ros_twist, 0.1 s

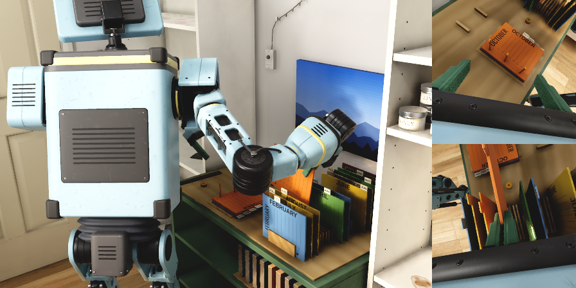R 33 -562 228, 41 34 -85, 60 -80 -3, 3. L 355 -246 176, -30 -65 -70, -91 41 1, 110. Base. Camera -1315 -407 817, 94 8 -34, 8 -100 -4

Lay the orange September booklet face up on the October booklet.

right_twist: {linear: {x: 0.156, y: 0.073, z: 0.122}, angular: {x: 0.75, y: -0.36, z: -0.31}}
right_gripper: {position: 0.000}
left_twist: {linear: {x: 0.000, y: 0.000, z: 0.000}, angular: {x: 0.00, y: 0.00, z: 0.00}}
left_gripper: {position: 0.110}
cmd_vel: {linear: {x: 0.000, y: 0.000}, angular: {z: 0.00}}
